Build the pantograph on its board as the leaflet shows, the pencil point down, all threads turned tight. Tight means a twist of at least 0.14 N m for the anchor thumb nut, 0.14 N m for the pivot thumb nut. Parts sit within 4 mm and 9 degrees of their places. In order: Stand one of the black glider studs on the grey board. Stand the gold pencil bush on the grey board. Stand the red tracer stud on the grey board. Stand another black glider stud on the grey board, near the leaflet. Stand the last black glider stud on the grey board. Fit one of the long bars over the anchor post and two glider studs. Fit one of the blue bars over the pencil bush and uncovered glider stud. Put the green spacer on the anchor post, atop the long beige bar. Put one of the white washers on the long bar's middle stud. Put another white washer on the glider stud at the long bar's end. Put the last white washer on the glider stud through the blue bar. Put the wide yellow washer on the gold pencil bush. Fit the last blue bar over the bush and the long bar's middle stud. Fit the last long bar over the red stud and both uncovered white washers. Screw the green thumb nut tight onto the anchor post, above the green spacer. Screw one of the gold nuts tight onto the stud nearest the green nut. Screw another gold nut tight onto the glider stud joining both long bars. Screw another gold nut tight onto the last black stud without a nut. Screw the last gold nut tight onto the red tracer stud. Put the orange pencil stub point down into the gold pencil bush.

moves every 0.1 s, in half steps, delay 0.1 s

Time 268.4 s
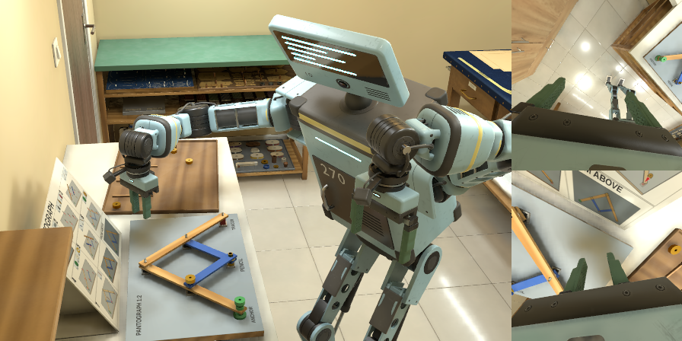C529 R417750635500600499422501562037e453708703 L553678494500600499441501580110e622641524

R434502609502436501500e511480553
R434502607500440500500e511484544
R437512603500446500500
R442522594499452502500
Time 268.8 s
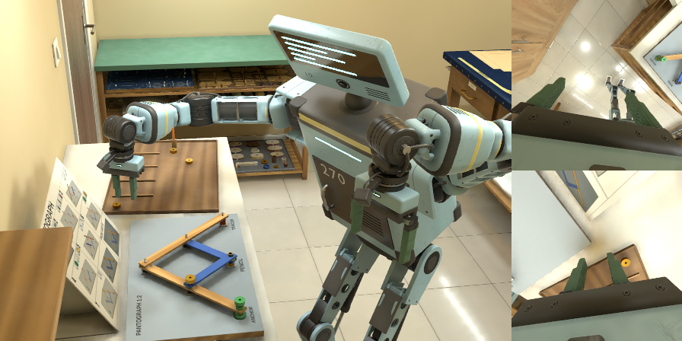C529 R404750656500600499403500525037e455705715 L553678494500600499441501580110e622641524

R456538573502462501500
R469548548502472501500
R483546524500482500500
R494536509499490502500
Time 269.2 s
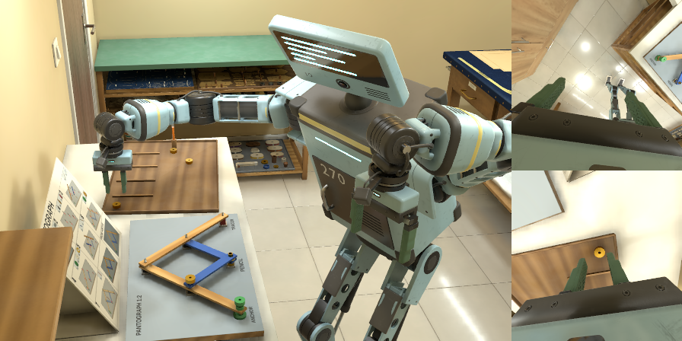C529 R392758675500600499400500491037e457706718 L553678494500600499441501580110e622641524

R500518500
hold
R500500500
hold
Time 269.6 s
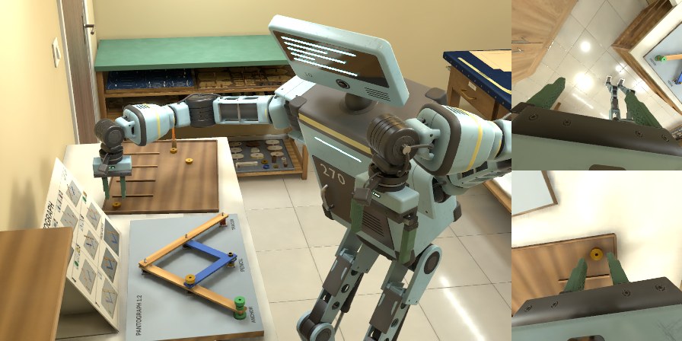C529 R392763676500600499401499486037e457707719 L553678494500600499441501580110e622641524

R500502500
R500514500
R500528500
R500534500
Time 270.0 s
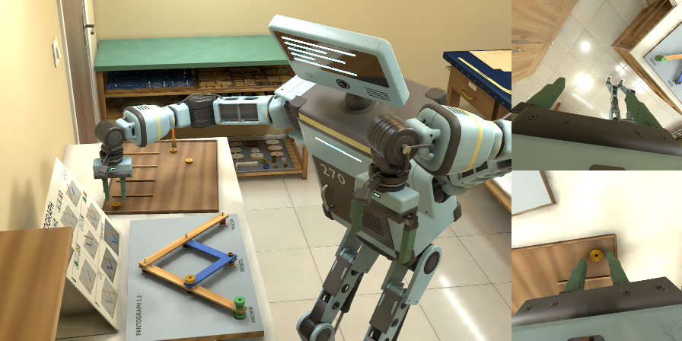C529 R391765676499600499401499486037e457708719 L553678494500600499441501580110e622641524

R501530498
R501522498
R500516500
hold
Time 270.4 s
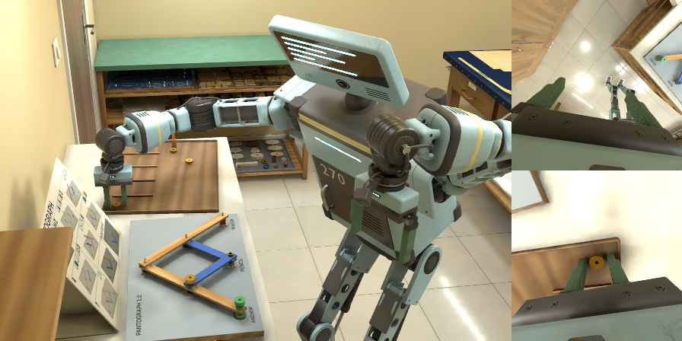C529 R392770676500600499401500486037e457710718 L553678494500600499441501580110e622641524

R500502500
R500500500500500500479
hold
hold
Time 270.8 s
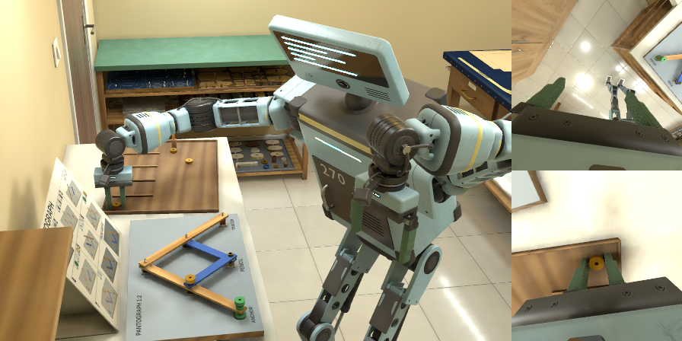C529 R392771676500600499401500486024e457711718 L553678494500600499441501580110e622641524

hold
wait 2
R501478498500490500504
R501452496500478500500
R507426483500464500500
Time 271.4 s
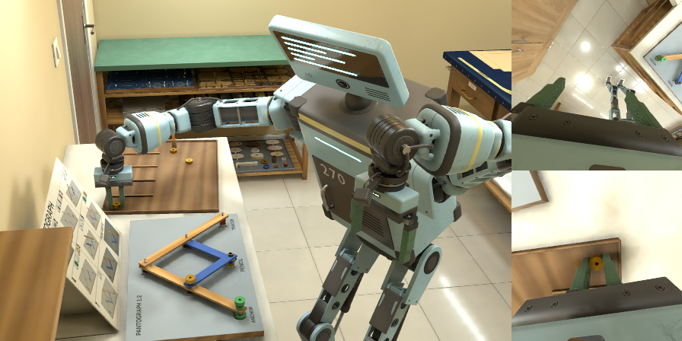C529 R392771676500600499401500485023e457710718 L553678494500600499441501580110e622641524

R516416463500452500500
R526418434500444500500
R536430410501440498500
R543450393501436498500
